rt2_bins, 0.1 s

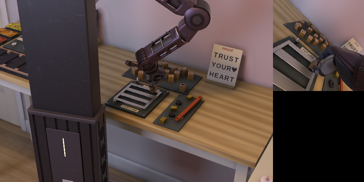R 195 -254 878, 0 0 -100, 97 -26 0, 10, tips 13 23 104, 13 54 105, 5 38 53, -9 35 47, -18 35 43. Base. Camera -1359 -616 1858, 81 23 -53, 27 -96 -1

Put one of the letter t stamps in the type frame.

0 128 128 127 128 128 128 255 128 128 128 128 128 128 128 128 128 128 128 128 128 128 128 128 128 128
